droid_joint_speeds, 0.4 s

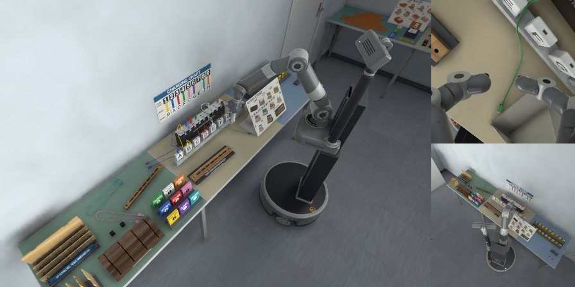R joints -18 29 -9 107 4 38 53, 624 124 176, 19 9 -98, 44 -90 0, 30, tips 0 -28 158, 30 125 157, 0 26 161, -30 125 157. Torso joints 797. Base. Camera 175 1356 1442, 27 -59 -76, -91 -41 0

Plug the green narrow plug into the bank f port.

[-0.22, 0.63, -0.26, -0.46, -0.64, 1.07, 0.11, 0.80, 0.000, 0.000, 0.000, 0.000, 0.000, 0.000, 0.000, 0.000, 0.000, 0.000, 0.000, 0.000, 0.001, 0.000, 0.000, 0.000]
